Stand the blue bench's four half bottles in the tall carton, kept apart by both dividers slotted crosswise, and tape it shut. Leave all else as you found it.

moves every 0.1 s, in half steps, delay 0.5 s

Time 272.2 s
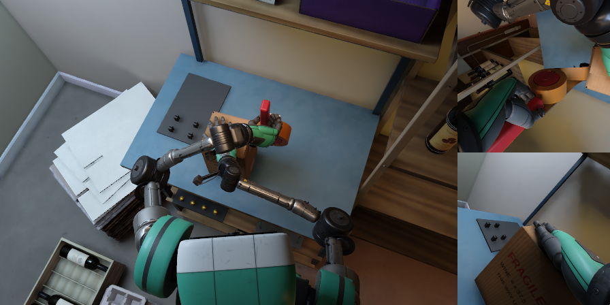C566 R469813388496593537479463591029t555604574i527643597m504653601r482647596l460623586e553785310 L508755384524541588425451544014t523470624i519438627m504445625r488450620l473446609e418775352

Ri499497504m500499503 L458498521488504481500
Rm501499503 L449498525485506476500
Rm501499503 L446498528485506474500
L444498529484504472500
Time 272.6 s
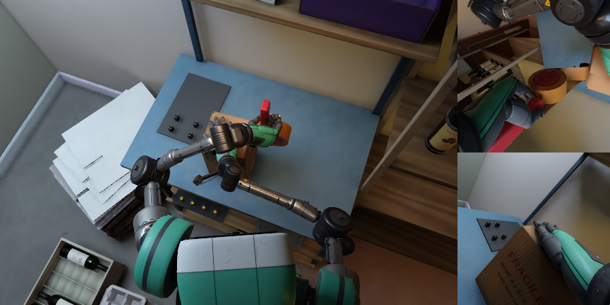C566 R469813388496593536479464591030t556604574i527644596m504654599r482647596l460623586e553785310 L508755384525541588425451544014t523470624i519438627m504445625r488450620l473446609e417775352

Rt500499502m501498503 L443500527484504472500
L443502525486504471500
Ri498497503 L442508523487502470500
L443512520489500468500m501503499r500501500
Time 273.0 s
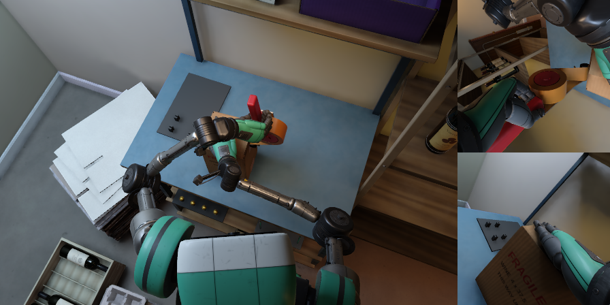C566 R469813387496593536479464591030t556604574i527644596m504654600r482647596l460623586e553785310 L501755387534544583420466550014t523470624i519438627m504445625r488450620l473446609e409779347

Rt501498502m501497503 L442514519490500470500
L443514517490500473500
L448512517492500476500
Rt500499502i499497503 L454512515493500478500
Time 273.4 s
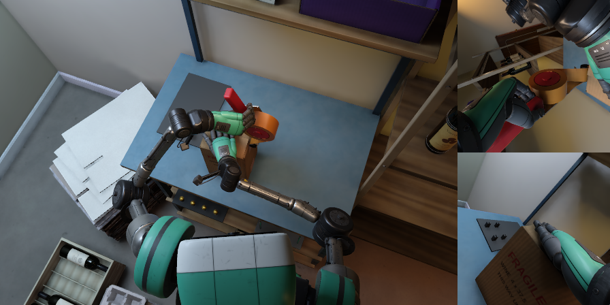C566 R469813387496593536480464591030t556604574i527644596m504654601r482647596l460623586e553785310 L491755392547544577417491555014t523470624i519438627m504445625r488450620l473446609e400786337

L454512515493500480500
L454512515494500485500
Ri498497504 L452508516496498488500t485468485i500529487r500501500
L452506516497498490500i500528488
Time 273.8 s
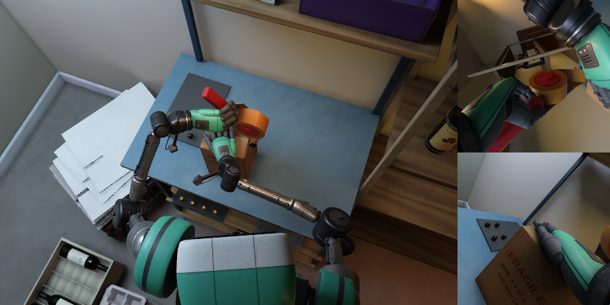C566 R469813388496593536480464591030t556604574i527644596m504654601r482647596l460623586e553785310 L480758395557538573418516556014t523470624i519438627m505445625r488451620l473446609e399795325

L458506514498500494500
Rt500500499 L470508510
Rt500501498m502496504 L486506508
L498504504501500504500
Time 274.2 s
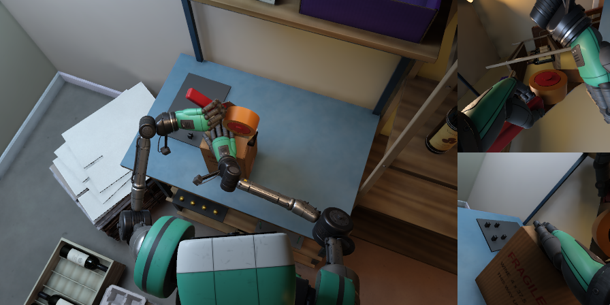C566 R469813388496593536480464591030t556604575i527643596m504654601r482647596l460623586e552785310 L471760398563532571423532554014t523470624i519438627m505445625r488451620l473446609e401801318

Rm502496505
L501504502
hold
Ri499496505m502495505
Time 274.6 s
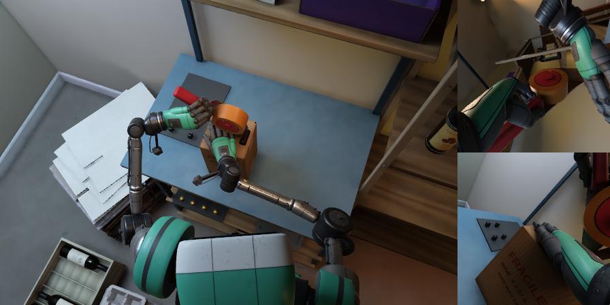C566 R469813387496593536479464591031t555603576i526644596m504654601r482647596l460623586e553785310 L463761400565529570425539553014t523471624i521438627m505445625r488452620l473446609e402803316

R499504498
R492488486494496502500i499495505m502495505
R484476465494494505500i499494506m502495506
R482476432496494505500m502496505
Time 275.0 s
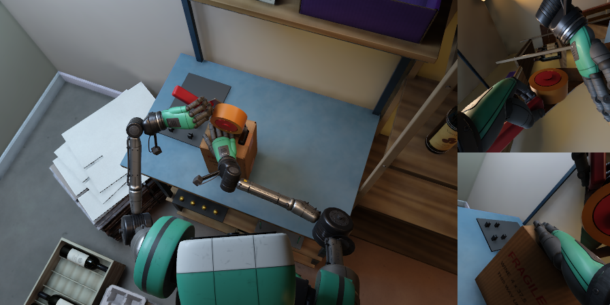C566 R469813387496593537479463591031t556604574i526644596m504654601r482647596l460623586e553785310 L462761400565528570425540553014t523471624i521438627m505445625r488452620l473446609e402803316

R486484408i501501498m500501499e516516485 L499502498
R502494402498500501500i501504495m499503496e524518482 L491502502499498506500
R514502415497502500500i501504495m498504496 L485502506
R521508442 L481502512496498505500
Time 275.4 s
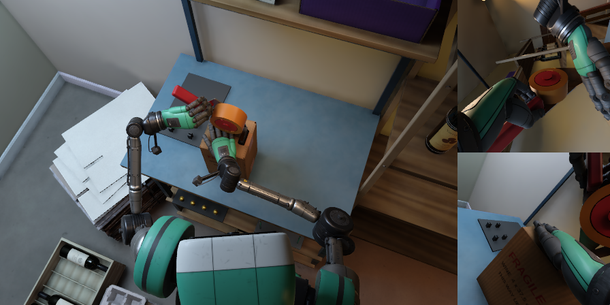C566 R468811386495593535479465591028t556604574i525641600m505651604r482647596l460623586e553785310 L462761401565528570425540553014t523471624i521438627m505445625r488452620l473446609e402803316

R521514467499502498500i500501499 L478502514496498505500
R512520486 L471500514498498507500
R504522495m500500499 L464498515500498507500i499527489r500501500
R500514500 L461496514503498510500
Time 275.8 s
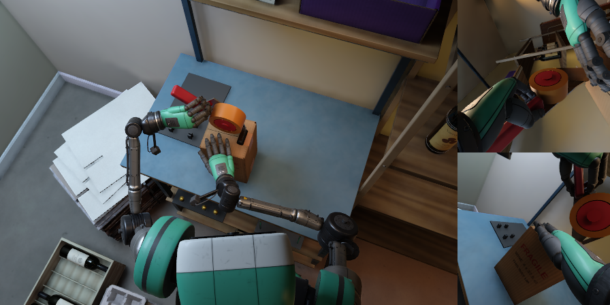C566 R467809368492594534478465591028t556604574i526641598m505652604r482647596l461623586e556788307 L461761401564529571425540552014t523471624i521438627m505445625r488452620l473446609e402803316

Rm500499501 L466496515i499530486m500504498
Rm500498503 L480496510i502532485
Rm500497503 L495498504501500504500i501531486
Rm501497504 Li499527489
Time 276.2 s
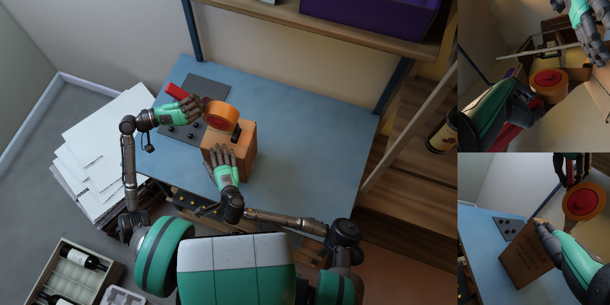C566 R470812361493594534479465591030t556604574i527643597m504654602r482647596l461623586e561791303 L455761403563532571424541550015t523471624i521438627m505445625r488452620l473446609e400801317

Ri501500501m501497504
Rm500496505
Li497525489
L497506502
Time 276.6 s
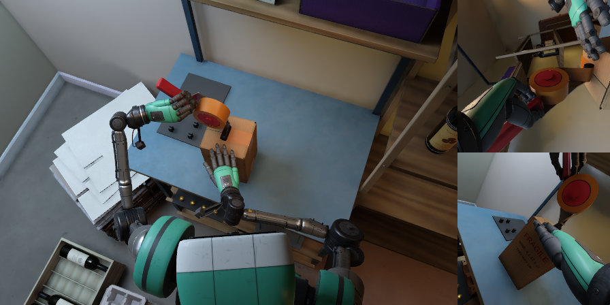C566 R470813361493594535479465591031t556604574i526643596m504656599r482647595l461623586e561791303 L449760406562533571422539550015t521471624i520439627m504445625r488452620l473446609e398799319

R500506503m500495505 L486506505500498503500i496524490m500502499
R498508504i500501499m500496504 L474508509500494500500t483463484i494519493m500505497
R496510505498500501500m500495505 L464510512500494500500i492516494
R496512505r501499502 L459512515500496500500
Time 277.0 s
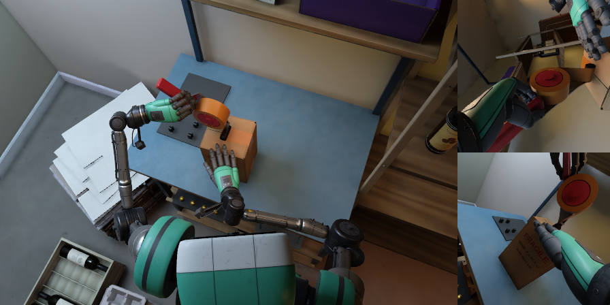C566 R470813361493594535479465591031t556604574i527644597m504655600r482647595l461623586e561791303 L449759406562532571422539549015t522472624i523439627m505445625r488452620l473446609e398799320

R496514505i500499501m501495506 L458510517499498498500i495522490
R498514504l500500499 L459510518499500496500t486466485i497526488m500507497
R498512504496500498500r501499501 L463510517499500496500t487467485i500528487m501508496
Ri501500500m502493507 L471506514499500496500
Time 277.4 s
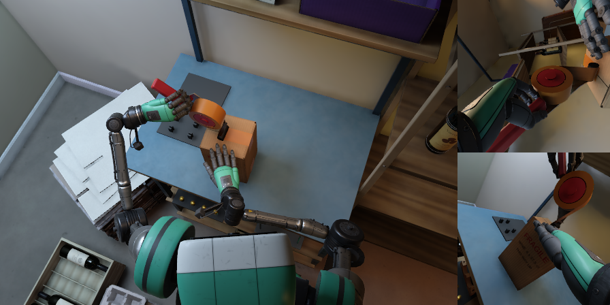C566 R470813361493593535479464591031t556604574i527644596m504655599r482647595l461623586e561792303 L446759407561531573423543547015t525475625i526441626m505449622r488452620l473446609e398799319

Ri500499500m502493508 L484504509t487466485i498525489m501508496
R500510503r502497503l500500501 Li499526488
Ri500498502r502496503 Li498524490
Ri500498502m502492509r502496504
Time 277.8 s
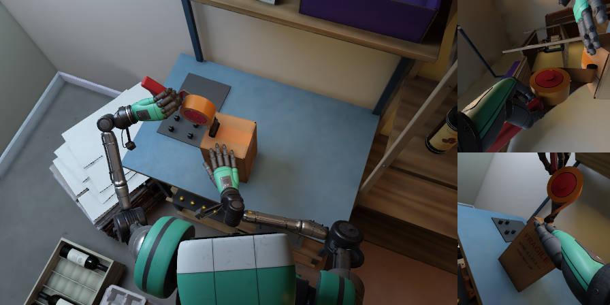C566 R469814362492592537480462590031t556604574i527645596m504656599r481647595l460623585e561792302 L437761409562530573424547545015t520473624i520440626m504446624r488452620l473446609e398799319

Li498526488
Ri500497503m502492509r502496504
Rm502492509 L497504502500498503500
Rm502491509r502496504 L488508507500496503500i497523490
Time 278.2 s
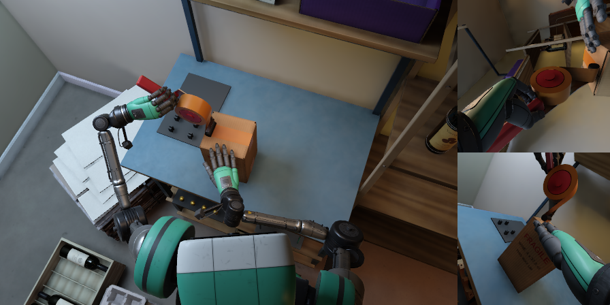C566 R469814362492592538480461590031t556604574i527644595m504655600r482646595l460623585e561792302 L434761411563529572426549545015t521473624i522440626m505447623r488452620l473446609e398799320

Ri499497503m502491509r502495505 L477512509498494501500
Rm502491509 L477512509497492500500i496522491m500506497
Ri499498503r501496505 L482510509495494494500
Rm502492509r501496505 L488508507492496486500
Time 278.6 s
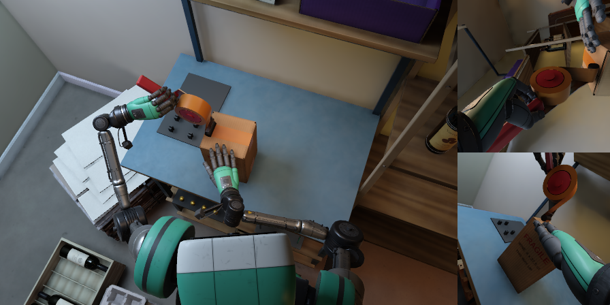C566 R469814362492592538480461590030t556604574i527643596m504654601r482645596l460623585e561792302 L434761411563529572425549545015t521474625i523440626m505447623r488452620l473446609e398799320

Ri499498503r501496506 L491506504487496480500i499525488m501507496
Ri499499502m502491509 L494504505485496474500e515516486
Ri499500501r501497504 L494504505485496469500
L492506503485496469500i500523490r501504498
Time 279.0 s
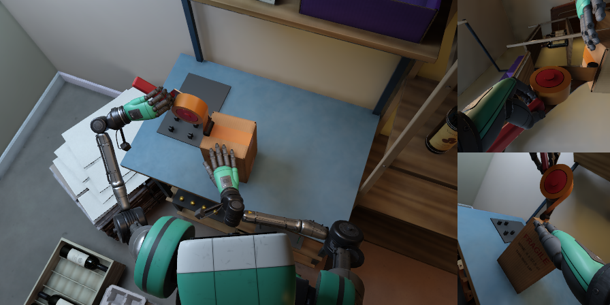C566 R469813362492592538480461590029t556604574i527642597m504654601r483644597l460623585e561792302 L431763412560529574425552540015t521474625i522440626m504447623r488452620l473446609e398799319

Rr501497503 L492506503486496471500
L489504506487498475500
Rm502491509 L483508508490498480500
Ri500500499 L473512510494498485500i501519491r501509496l499500500
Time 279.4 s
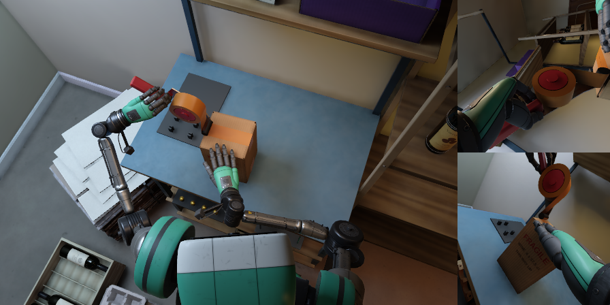C566 R469813362492592539480461590029t556604574i527643598m504653602r483645598l460623585e561792302 L429764412563525573435568533016t516475624i520442625m505445624r488449621l473446609e401802317

Ri500499500m502491510 L464516512495500486500t501460485i501514493m500507497
Ri500500499 L467524512496500488500t505459485i501510495r502511495l499504499
L474532509496500491500t506459486i500509496
Ri500501498m502492509 L483536508497500492500l499504499
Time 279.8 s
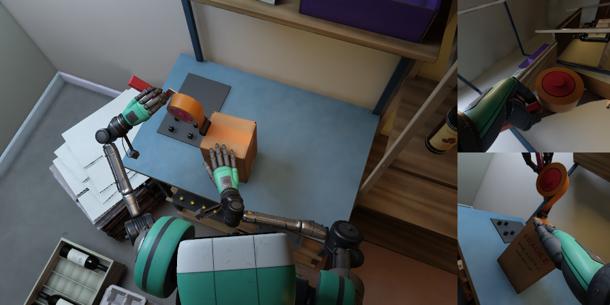C566 R469813362492592539480461590030t556604574i527643598m504654601r482645597l460623585e561792302 L427765413566520572449583524016t509477624i518446624m505446623r487446622l472445609e406806315

Ri500501497m502492508 L488530507t506459485i499507497
Ri500501497m502493508 L494518505499500496500t507459485i499508496
Ri500501497m502492509 Lt507459485l498504499
Ri500501496m502492508 Lt508459485r501510495
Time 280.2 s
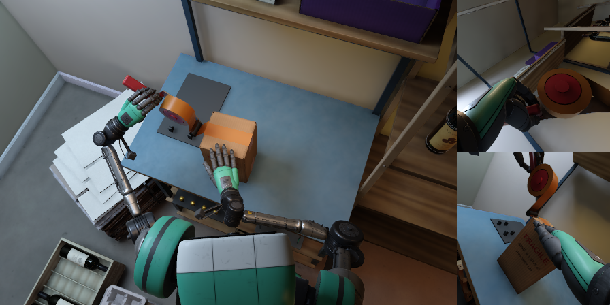C566 R469813362492592539480460590029t556604574i527642599m504654602r482645598l460623585e561792302 L421770415567516572457588521016t506479624i521450624m505447623r487445623l472443610e407806316

Ri500502495m502491509
Ri500503494m502492508 Lt507459485i499510495
Ri500501499 Lt507459485l498502500
hold
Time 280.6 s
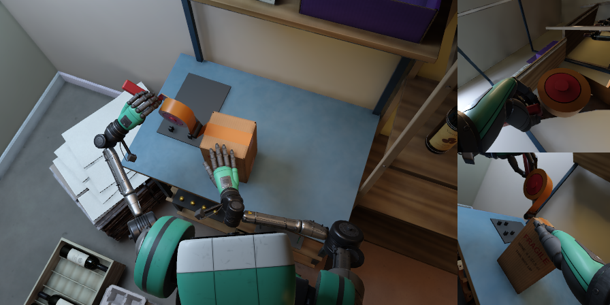C566 R469813362492592539480460590029t556604574i527643598m504654602r482645598l460623585e561792302 L419775415568514572460589520016t508479624i521449624m505447623r488445622l472444609e408806316

Ri500499503m503493507 Lt507460485m499507496
Ri500499503m503493506r501498502 L498500504
Ri500499502m503493506
Rm502494505 Lt508460485i499512495l498500500
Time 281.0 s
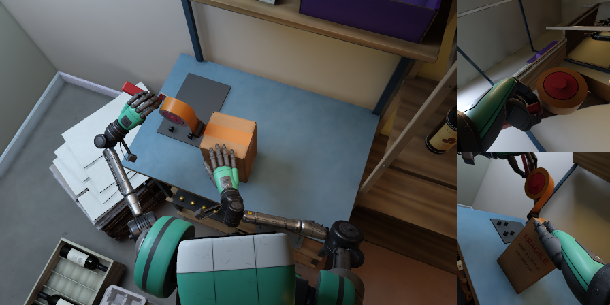C566 R469813362492592539480460590030t556604574i527645593m504653603r482644598l460623585e561792302 L419775415568514572460589520016t511478624i521447624m505446623r487446622l472446609e408806316

Rm502495504
Rm502496503
Ri500501498m502497502
Ri500501498m502498501r501499502 L503496500500498500500
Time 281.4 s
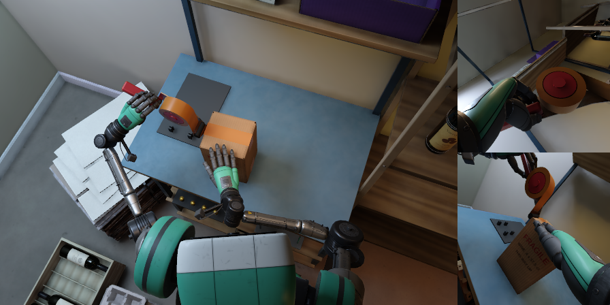C566 R469813362492592539480460590030t556604574i527645596m504653603r483644598l460623585e561792302 L419775416568514572460589520016t511478624i521447624m504446623r487446621l471446609e408806316

Ri500501497m502498500 L510492497502496506500
L515492496503496510500t508460485m501508496l499501500e492502486
Rm503499498r501497503 L516490495503496510500
Rm502498500l500501499 L516490495503496510500
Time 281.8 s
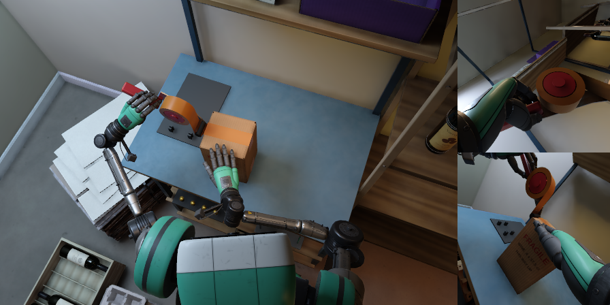C566 R469813362492592539480460590029t556604574i527643598m504653603r483644598l460623585e561792302 L419775416568514572460589520016t512477624i521446625m503446623r487446621l471446609e408806316

Ri500499500m502497503r500496504 L516488495504494512500
Rl499501499 L515492496500496507500
Ri500498502m502497505l500499501 L510492497496496495500
Rr500495506 L506496498492498486500t508461485r501509495l501500500
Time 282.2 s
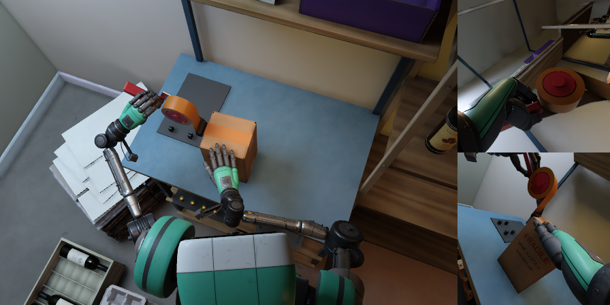C566 R469814362492592538480461590031t556604574i527645595m505655599r483647596l460623585e561792302 L421773415565517574454586521016t513477624i521446625m504446623r487446621l471446609e408807315

Ri500498503m501496506 L503498498489498478500
Ri500498503r501494506 L503500500488498477500
Ri500498503m501495506r501494506 L503500500488498481500t511460485i499510496l501504499
Ri500498503r501494506 L503498500493500488500t513459485
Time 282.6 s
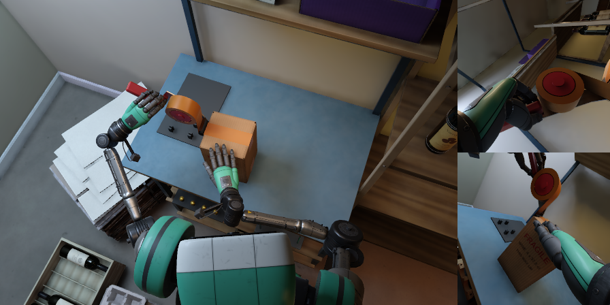C566 R469814362493592538480462590031t556604574i527645593m505655598r482647595l460624584e560792302 L424772414561520576447583520016t513477625i521446625m504446623r487447621l470447609e407807313

Ri500497504m502496505 Lt514459484i500508497l501506498
Ri500496505r501494507 Lt515458484
Ri500497504m502496505
Lt516458484i499506497
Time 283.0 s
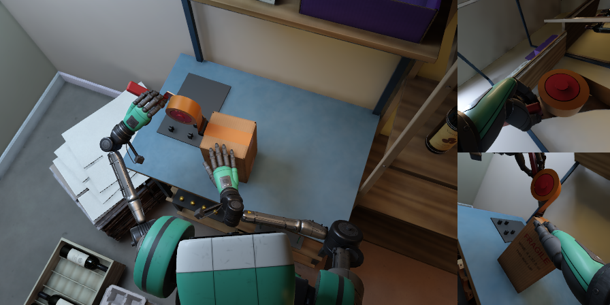C566 R469814362492592538480461590031t556604574i527644595m504655599r482646596l460623585e560792302 L425771414562518576458590514016t510478624i521448624m504446623r486445622l471443610e410809311

Rm502495506
Ri500498503
L503508498497500492500t517458483
Rm502495506r502495506 L501518494l500506498
Ri500499501m502494506 L502528493
L503532498t518457483
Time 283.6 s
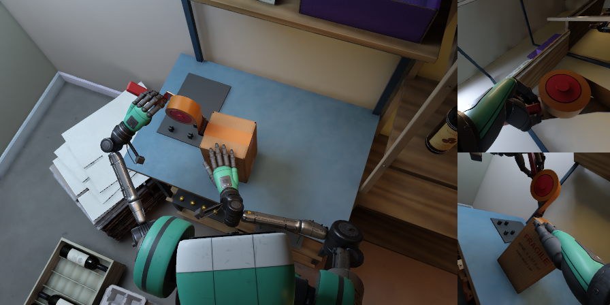C566 R469813362492592538480461590030t556604574i527643597m504654600r482645597l460623585e561792302 L425771414562518576459590513016t510479624i521448624m504446623r486445622l471443610e411810310

Rm502494507 L504536499
L506534501r503511494
Ri500498502 L512520499499502498500t519457483
Rr502495505 L521502494501502504500r502511494
Rm502493507 L531484492505500514500i499505498r501510494
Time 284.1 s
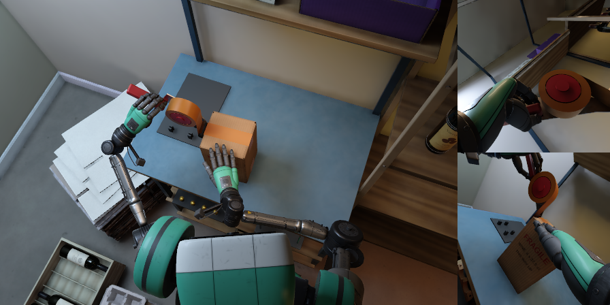C566 R469813362492592539480461590030t556604574i527643597m504654601r482645597l460623585e561792302 L424774413562517576460591512016t510479624i521448624m504447623r486445622l471443610e412811309

L540472487507500522500l500506498e486498488
Rm502494506r502495506 L546468485508500524500e480496490
Rm501493507 L546470485508502524500e484496492
L540476487506502518500
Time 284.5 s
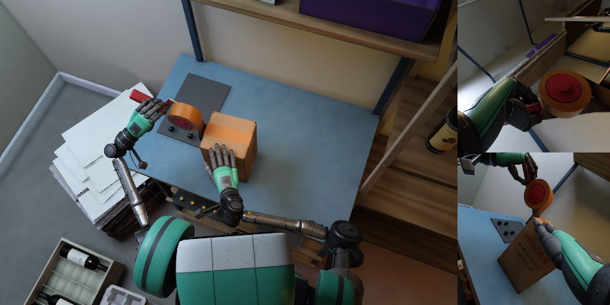C566 R469813362492592539480461590030t556604574i527643597m504654601r482645597l460623585e561792302 L425781413562518576459590513017t511479624i521449624m504447623r488445621l471443610e413811308

Ri500499502 L531482492504500512500t519457482
L521490494501500504500
Ri500499501m501493508
Li500504499
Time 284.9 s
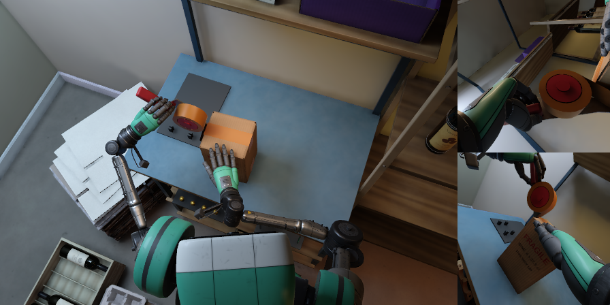C566 R469813362492592539480461590030t556604574i527643597m505654601r482645597l460623585e561792302 L431776411558524578443580517017t511479625i521448624m504447623r488445621l472443610e410811306

Ri500499501
Ri500500499r502494505
R504500499 L500498503499502498500i499504498
R509480498m502493507r502496504 L491492504501502504500
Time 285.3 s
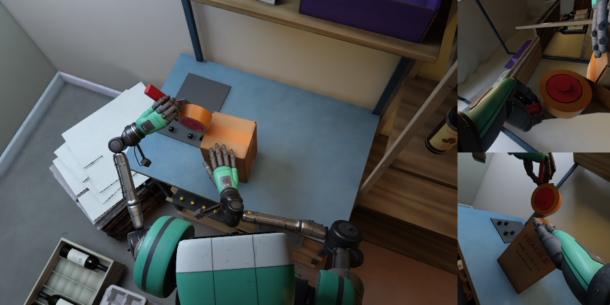C566 R469813362492592539480461590030t556604574i527643597m504654601r482645598l460623585e561792302 L436773409554529579432571521017t512479625i521449624m504447623r488445621l472443610e407810306

R529464496492494499500i500501498r502496504e530478507 L482488509503500508500l500506498
R556454491494488499500i500503496r501499501 L476486508504498509500i500506497m501508495r501509495
R580462490497484500500i500503496m499503497r499503497 L475484506505500514500t515459483i500509496m501509495
R596480491498482501500m499506494r498505496 L475482506505500514500t513461484i499512495m501510494
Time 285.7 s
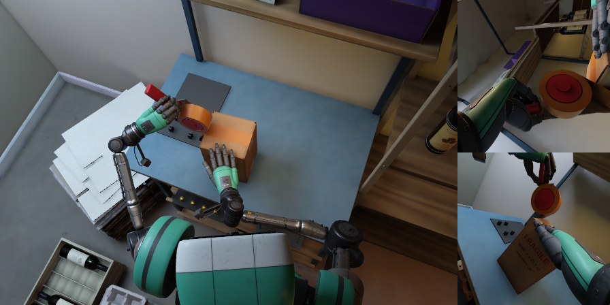C566 R469813362492592539480460590029t556604574i527642599m504653602r482644598l460623585e561792302 L436773409554529579432570521017t512479624i521448625m504447623r488445621l472443610e407810306

R604496492498480501500r498504496e611466438 L478484507505500514500t510463485i499515494m500511494
R605500494498480501500m499503497e608456427 L479488506503498510500t506465486i499518493m500512493r500506497l500499501
R604498495500480500500e597450423 L485492504502498506500
R602498494500480500500r500499500e586446418 Lt500467487i497521492r500503498
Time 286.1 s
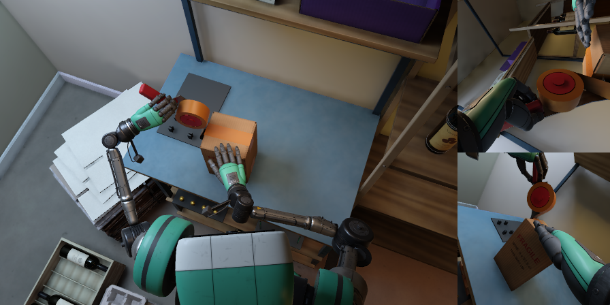C566 R477806361491593535475464590025t556604574i527641601m506647609r484640602l460623585e567789302 L432772411552532580426563523016t518475624i521444626m504445624r488447620l473448609e403807308

R604502492498480501500r500499500e576440418
R605500494498482501500r500503496e565434420 Lt499467487r501502499
R601500495498482501500
R594498495500482500500 Lt498467487
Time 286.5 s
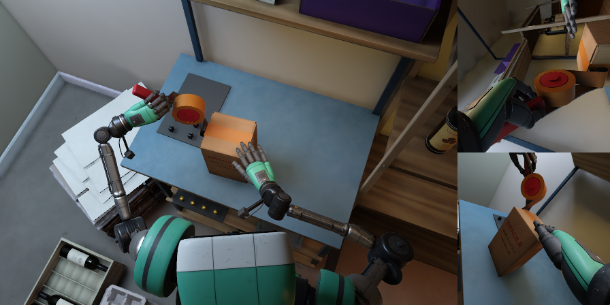C566 R498805360486593533463464586028t556604574i526641601m505653602r482643600l460623585e589782290 L427769412548534581420554525014t526473624i523441627m504447623r488451618l472448609e399803311

R576500496500486500500
R556498498498490501500
R530500497 Lt497466487
R512500499500498500500
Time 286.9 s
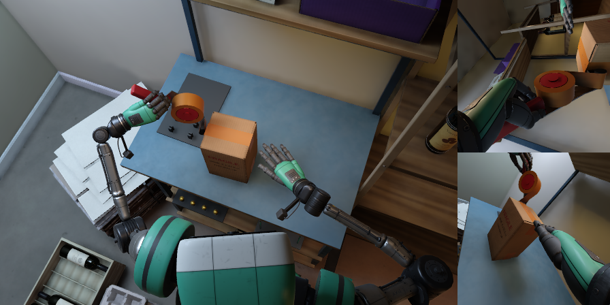C566 R519805359481593530451465579028t556604574i526641601m504653602r483640603l460623585e605770274 L427769412548534581419553525014t524473624i520441627m503447623r488451618l473448609e398803312

hold
Lt497465486i499518492r500502499
hold
hold
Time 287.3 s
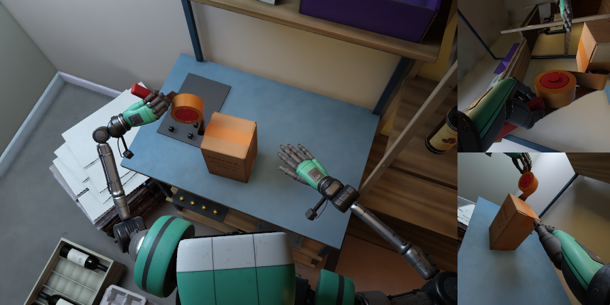C566 R534805358478593528444464575028t556604574i526641601m504653602r483642602l460623585e611760263 L427769412548534581419553525014t523473624i520442627m503446623r489450618l473448609e398803312

hold
R502500496 L502496496t498465486i501517493m502513493
hold
hold
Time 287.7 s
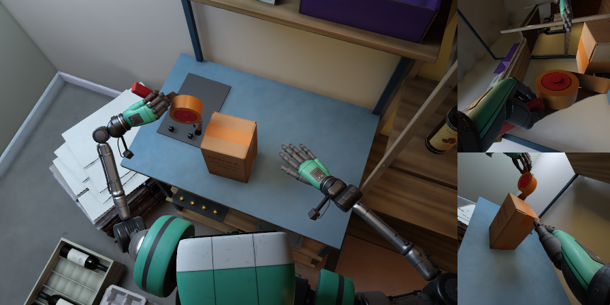C566 R534805358478593528443464574028t556604574i526641601m504653602r483642602l460623585e612759262 L427769413548534581419553525015t520474625i519443626m503446623r488449619l473448609e398803312

Lt497464485i500515494m498511493
Lt497463485i500513495m497511494
L499498506
L497494527496496498500m499512493l501501499
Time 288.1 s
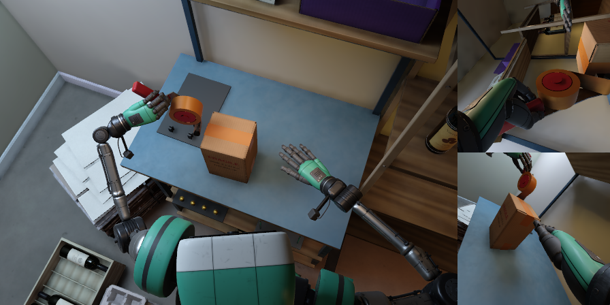C566 R534805358478593528443464574028t556604574i526641601m504653602r483642602l460623585e612759262 L427769412548534581419553525015t519474625i519443626m506445623r488447619l473448609e398803311

L497488552492492496500
L495484581487488492500
L500484597484482489500
L506484602479478488500
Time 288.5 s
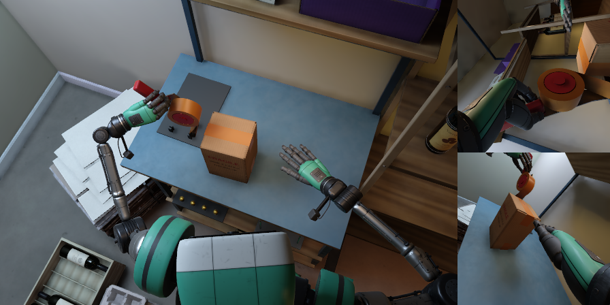C566 R534805358478593528443464574028t556604574i526641601m504653602r483642602l460623585e612759261 L427769412548534581419553525016t518476625i521444626m505445623r488447619l472447609e398803311

L516484595476474488500
L523486578476472488500t497463486r501504498l502502499
L531490559475472486500
L537494543475472486500e498486514
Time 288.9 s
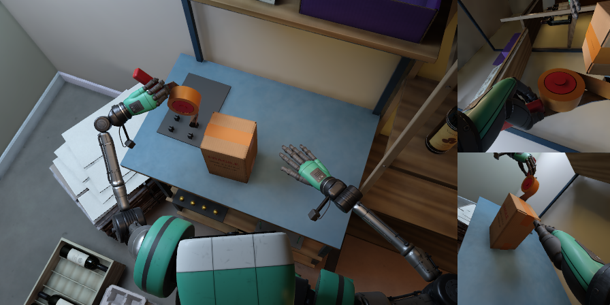C566 R534805357478593528443464574028t556604574i526641601m504653602r483642602l460623585e612759261 L426767425544538581420557516016t517476625i521444626m506445623r488446619l473447609e398799319

L541496529475472486500t497462485l501501500
L544498519476472485500
L546496515476472485500
L546498515475472483500
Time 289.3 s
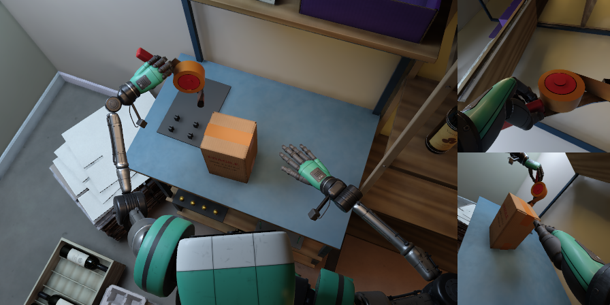C566 R534805358478593528443464574028t556604574i526641601m504653602r483642602l460623585e612759261 L429766444533549581424564492016t517476625i521444626m506445623r488446619l473446609e399792330

L546498515475474483500
L546498515475474486500
L544500515475474486500t499462485i499512495m499513492r500504499
L544498515476472485500
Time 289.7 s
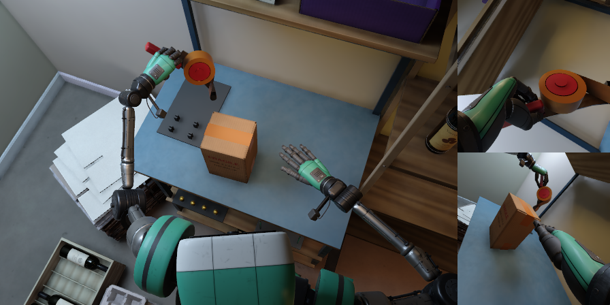C566 R534805358478593528443464574028t556604574i526641601m504653602r483642602l460623585e612759261 L437766450523561576434567466016t516476625i521445626m506445623r488445619l473445609e398789333

L544500515476472485500
L545500514475472486500m504514491
L550502513475474486500
L554502509475474486500
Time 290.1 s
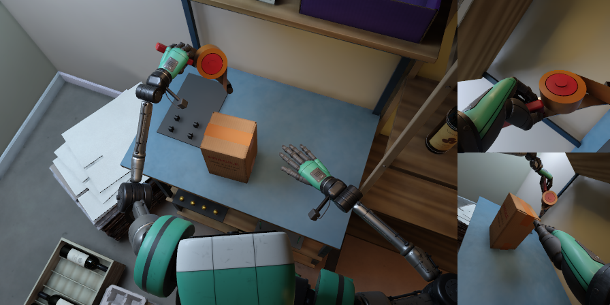C566 R534805358478593528443464574028t556604574i526641601m504653602r483642602l460623585e612759261 L447767454515572567448564443016t516476625i521445626m505445623r488445619l473445609e403788337

L561506505475474486500m500513492l499501499
L567510500476474485500
L574514495476474485500
L578518492475474486500i498513494m504514491
